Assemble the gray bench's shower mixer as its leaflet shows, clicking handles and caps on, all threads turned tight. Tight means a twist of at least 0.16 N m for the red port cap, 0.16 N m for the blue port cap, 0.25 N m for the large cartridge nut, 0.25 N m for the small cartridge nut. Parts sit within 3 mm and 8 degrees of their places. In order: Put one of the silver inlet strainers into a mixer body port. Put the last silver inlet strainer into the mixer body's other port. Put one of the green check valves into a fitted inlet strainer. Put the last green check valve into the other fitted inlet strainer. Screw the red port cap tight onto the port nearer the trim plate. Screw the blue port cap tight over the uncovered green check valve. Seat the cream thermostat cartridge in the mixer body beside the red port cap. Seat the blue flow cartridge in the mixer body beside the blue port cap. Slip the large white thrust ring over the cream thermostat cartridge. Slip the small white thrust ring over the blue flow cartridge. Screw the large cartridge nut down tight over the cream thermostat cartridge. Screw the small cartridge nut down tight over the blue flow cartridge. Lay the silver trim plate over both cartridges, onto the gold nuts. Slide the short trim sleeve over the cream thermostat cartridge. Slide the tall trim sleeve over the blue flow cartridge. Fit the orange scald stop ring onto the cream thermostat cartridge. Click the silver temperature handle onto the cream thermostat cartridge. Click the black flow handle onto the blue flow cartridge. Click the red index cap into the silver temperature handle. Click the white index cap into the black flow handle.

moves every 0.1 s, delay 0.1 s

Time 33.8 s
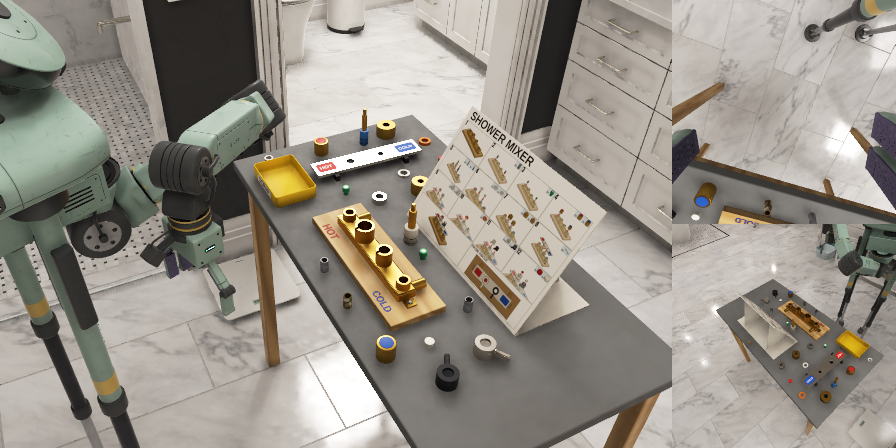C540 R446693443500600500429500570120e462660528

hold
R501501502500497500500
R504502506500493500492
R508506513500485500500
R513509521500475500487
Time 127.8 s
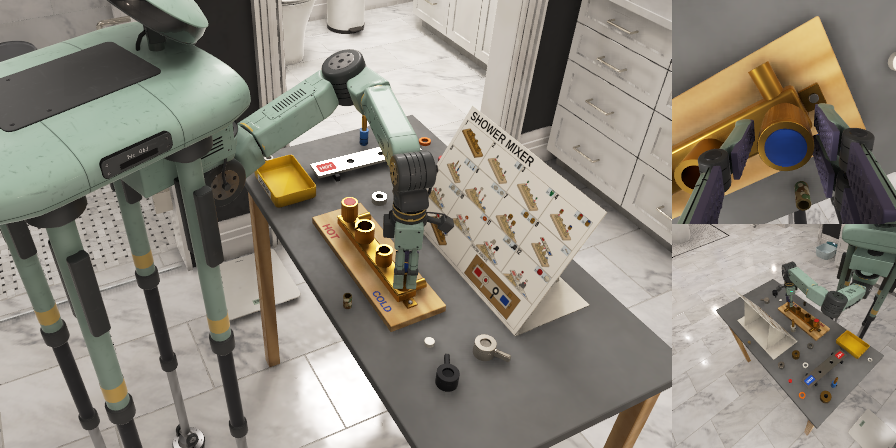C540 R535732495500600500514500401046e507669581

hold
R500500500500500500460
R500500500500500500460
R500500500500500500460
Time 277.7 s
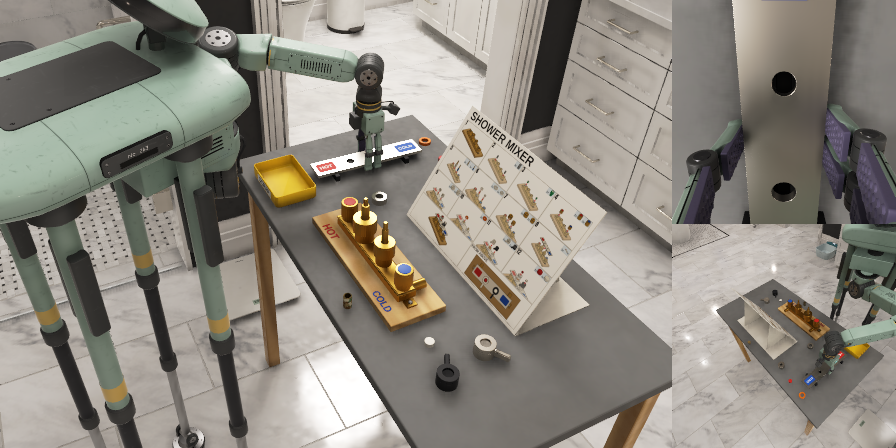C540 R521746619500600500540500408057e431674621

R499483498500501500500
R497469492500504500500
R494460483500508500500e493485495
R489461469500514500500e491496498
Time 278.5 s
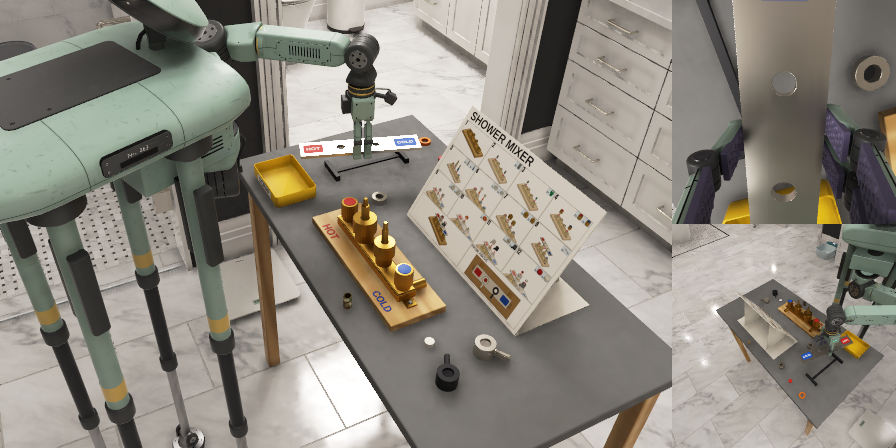C540 R514724597500600501505501400057e427668618

R499478443499526500500
R504478443500526500500
R506479444500525500500
R507478443499525501500
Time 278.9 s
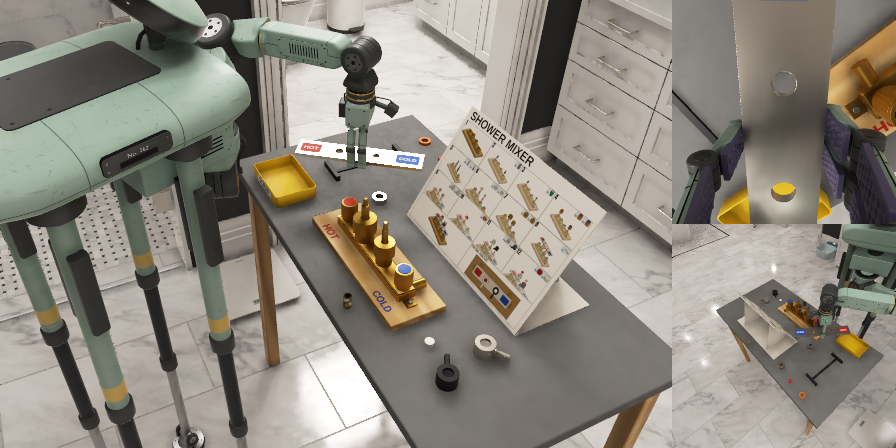C540 R514716577501600501473501404057e432665618

R508478442499526501500
R508478444499525500500
R508478444499525500500e546491488
R508478444499525500500e556502487
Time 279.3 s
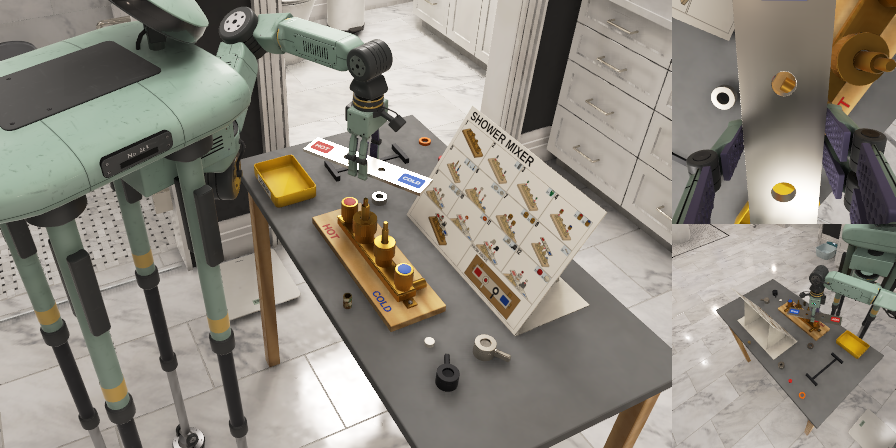C540 R517707554500600501441501419057e449660614

R508480445499525500500e558504483
R508486447500524500500e552499479
R506494451500522500500
R504509463499516500500
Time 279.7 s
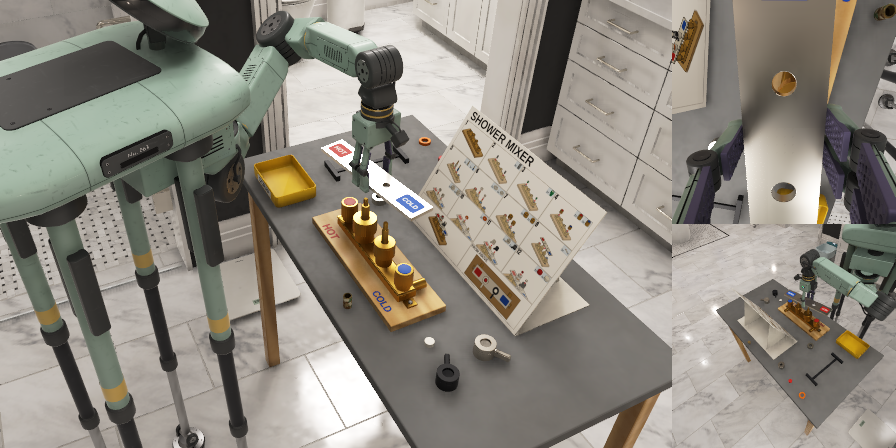C540 R520700532500600501417500444057e471659607

R503522477499510500500
R502528488499506500500
R501528494
R500523498
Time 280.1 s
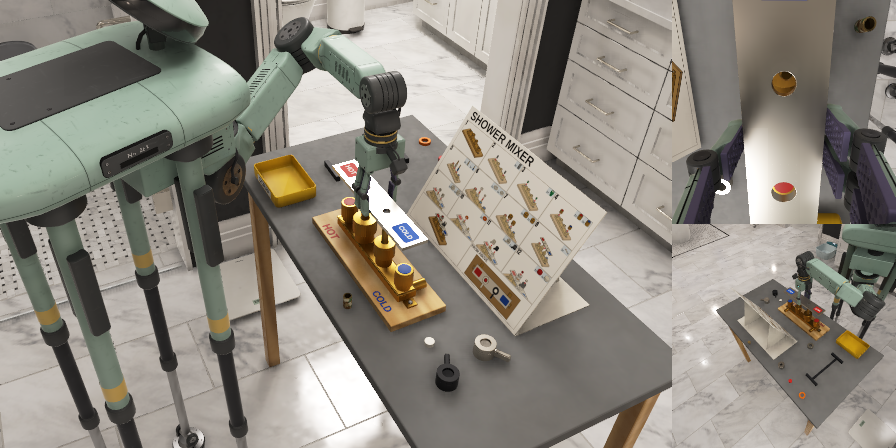C540 R522710523500600500410500457057e482662602

R500518500
R500510500
hold
hold
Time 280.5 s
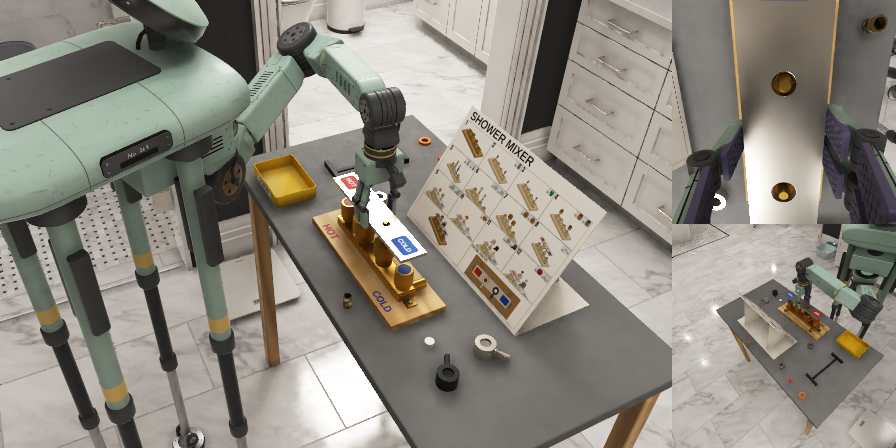C540 R521716522500600500410500456057e482664603

hold
R500500501
R500502501
R500504500
R500505500
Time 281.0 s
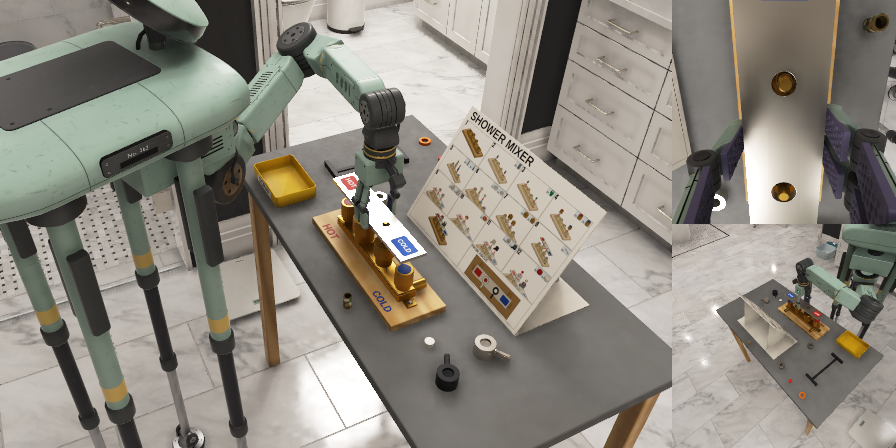C540 R522717523500600500410500456057e482664603

R499505500
R499505500
R500506500
R500506500
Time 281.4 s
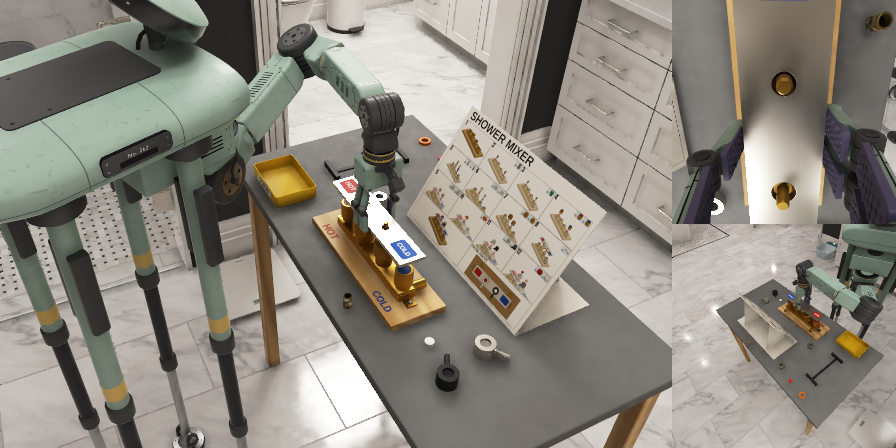C540 R521719523500600500410500456057e482665604

R500505500
R500505500
R500505500
R500506500
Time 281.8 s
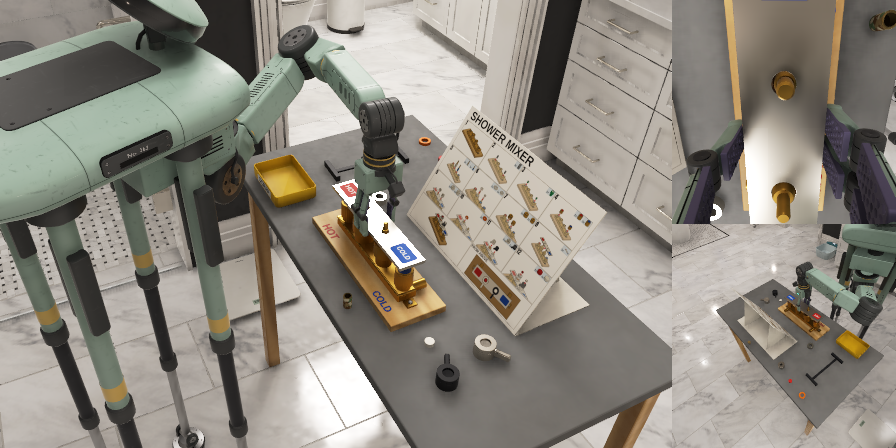C540 R521721523500600500410500456057e482666604

R500506500
R500505499
R500505499
R500505500
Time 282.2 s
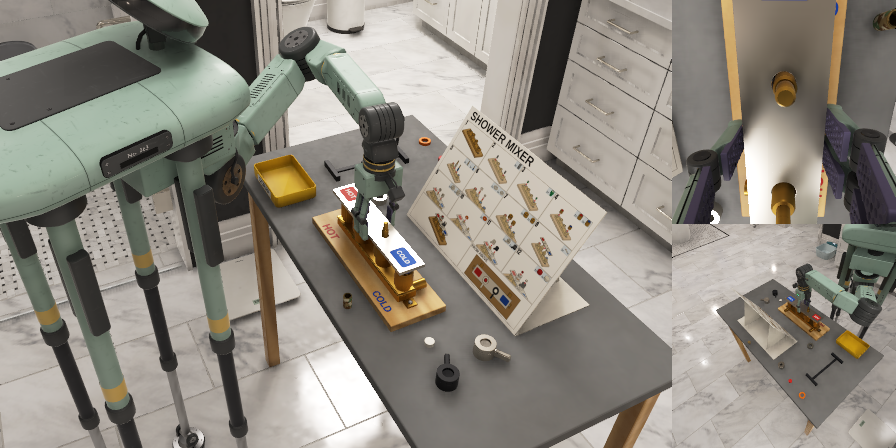C540 R521724522500600500410500456057e483667604

R500505501
R500504500
hold
R500501500
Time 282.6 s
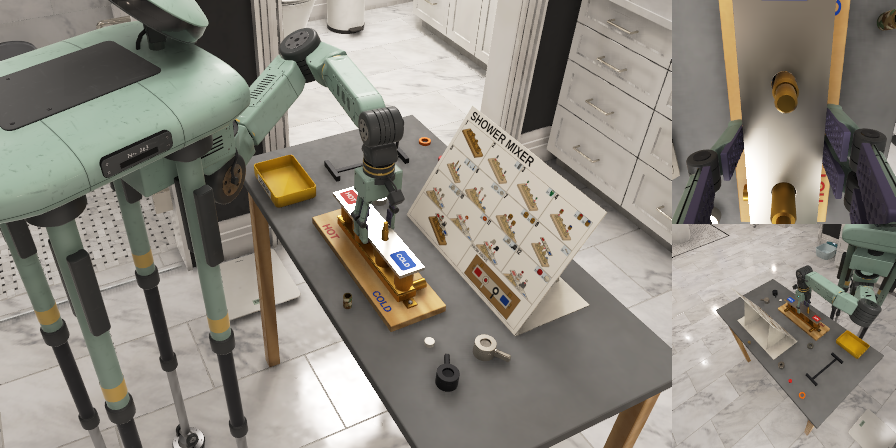C540 R521726522500600500410500456057e483668604

hold
hold
R500501500500500500510
hold
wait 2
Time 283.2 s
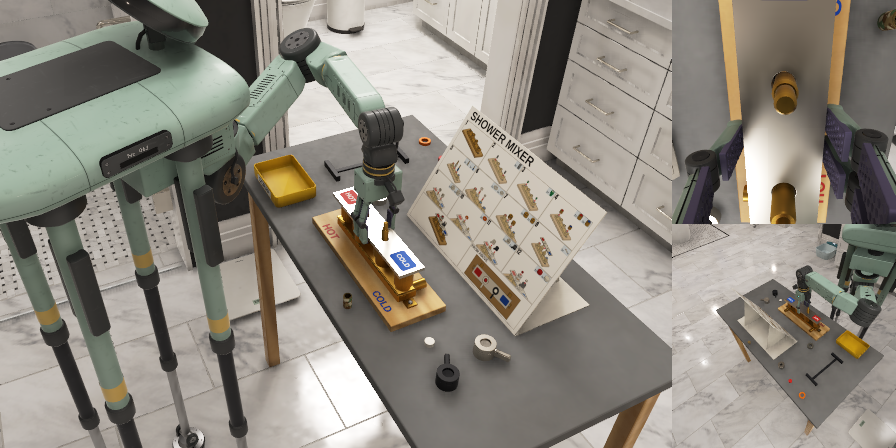C540 R521726522500600500410500456061e483668604

hold
hold
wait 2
R500491500
R500480501
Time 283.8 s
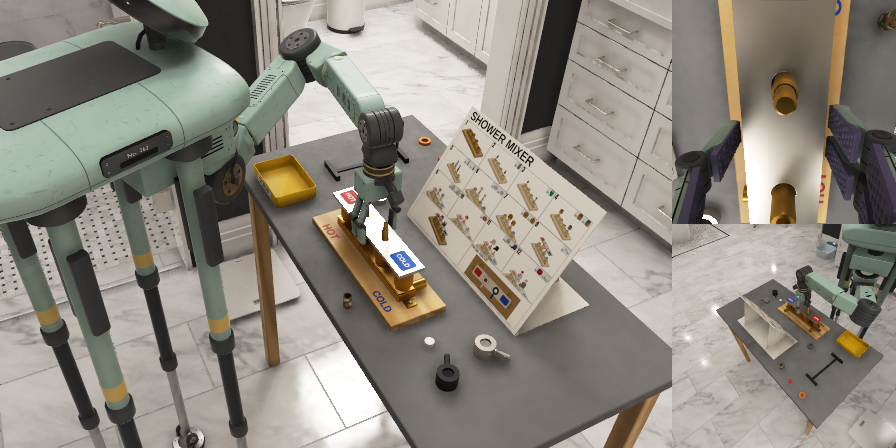C540 R521726522500600500410500456067e483668604

R500464505500499500500
R501454511500496500500
R502457524500491500500
R504468538500487500497
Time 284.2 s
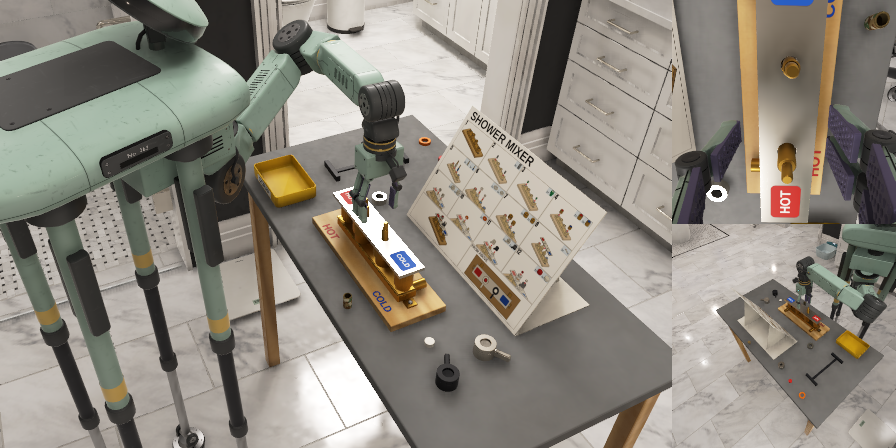C540 R522709527500600500413500451067e477662605

R505487551500483501500
R506502558501480501496
R506512562501478500500
R506515561501479500500
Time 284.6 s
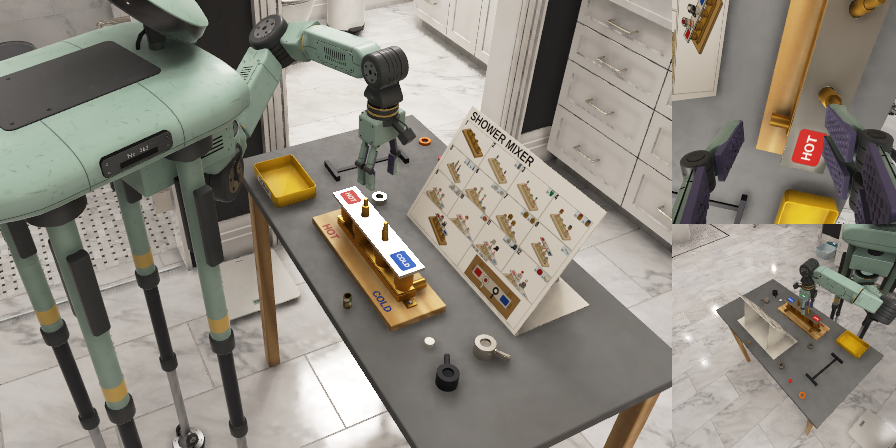C540 R524707549500600499428500430063e462664613

R506519560501479500500
R505523556501480500500
R504531547501483500500
R503538536501488500497
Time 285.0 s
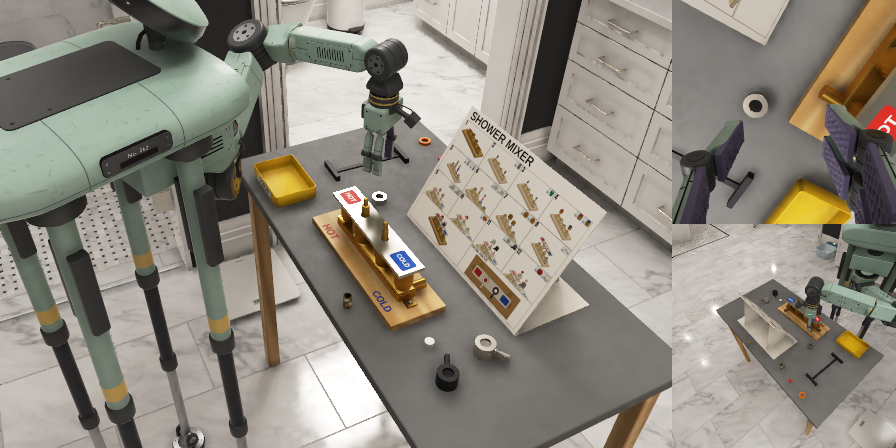C540 R526715570500600500448500414063e452668617

R503543523501492500500
R502544514500495499500e495524507
R501536506500498499500e498520505
R500527502e499514503
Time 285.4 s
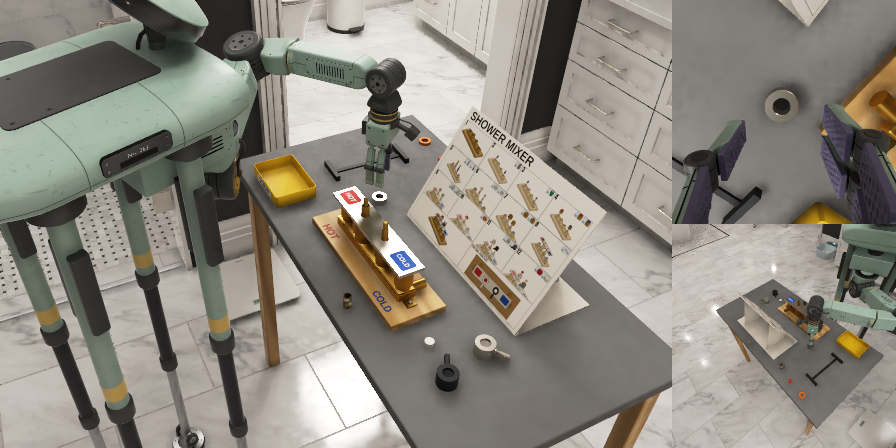C540 R527733579500600499458499409060e447679621

R500513500e500506501
hold
hold
hold
R500505500
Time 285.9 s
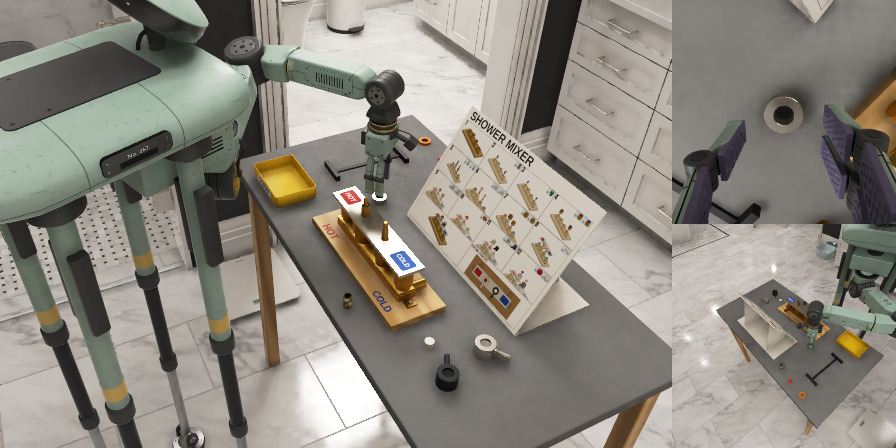C540 R527737579500600500458500409060e447680621

R500511500500500500492
R500518500
R500522500500500500489
R500520500
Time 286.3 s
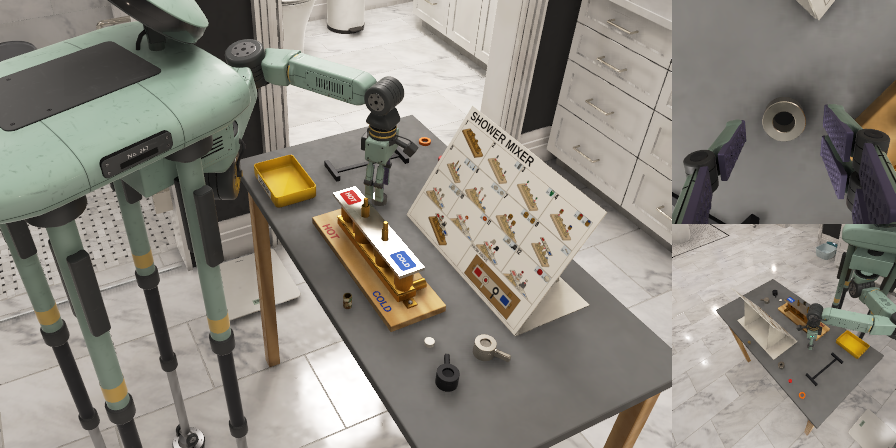C540 R527743579500600500458500409060e447683622

R500515500
hold
R500502500
R500500500
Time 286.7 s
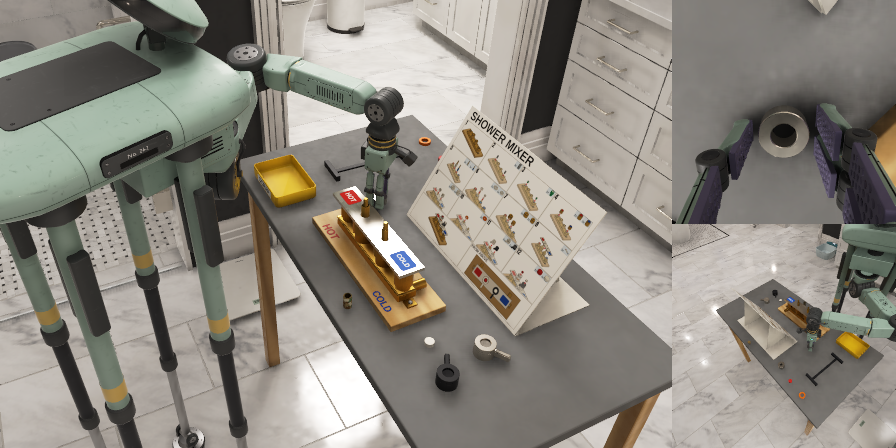C540 R527747579500600500458500409049e448685622

R500500500500500500482
hold
hold
hold
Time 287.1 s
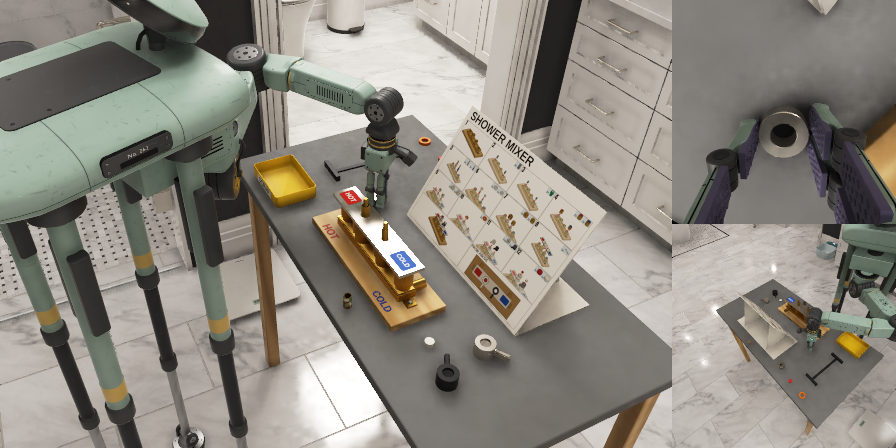C540 R527747579500600500458500409037e448685622

hold
hold
R500500500500500500493
R500500500500500500504
hold
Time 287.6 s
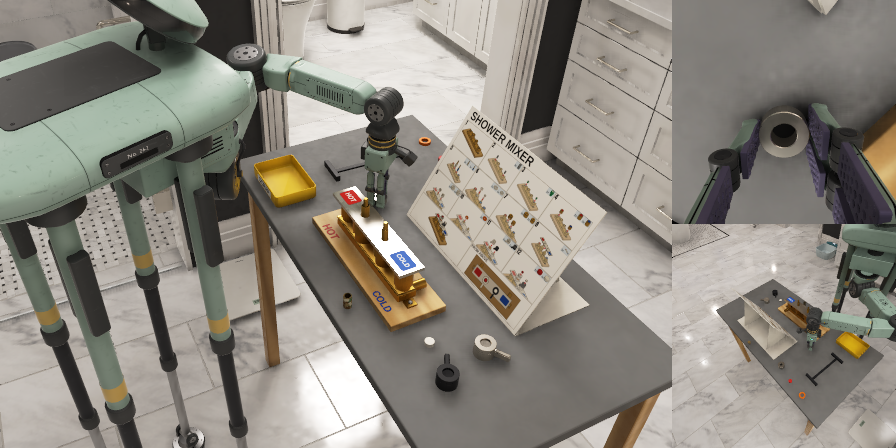C540 R527747579500600500458500409036e448685622

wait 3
R500492500
R500483499
R499468496500501500500
R498456492500503500500
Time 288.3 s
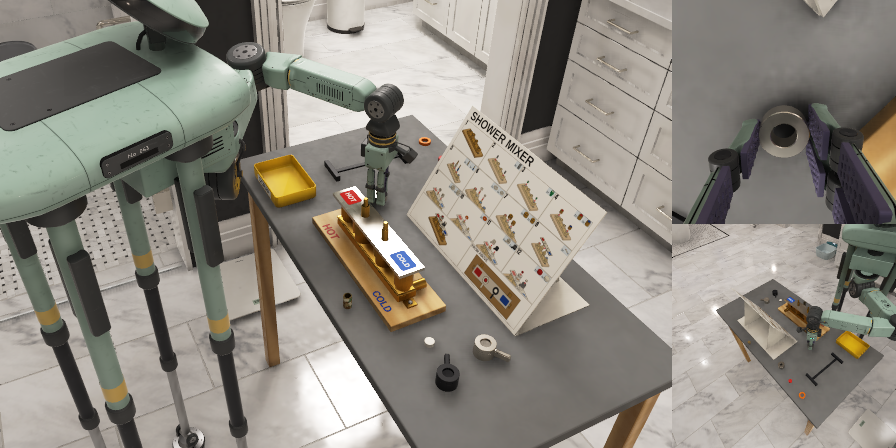C540 R527743579500600500457500409036e447682622

R496449484500506500500
R494451474500509501500
R492457464500513501500
R490464457500515501500
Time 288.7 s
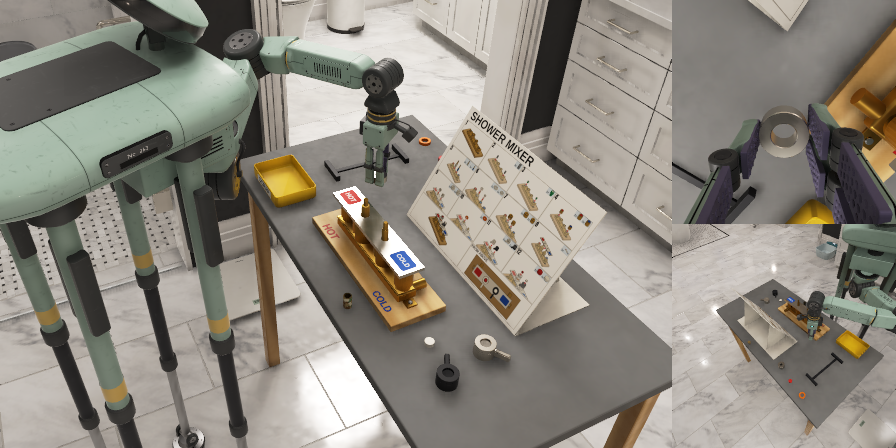C540 R525723571500600500449500414036e450672619

R489468453500517500500
R488470450500518500500
R488472450500518501500
R489474451499518501500
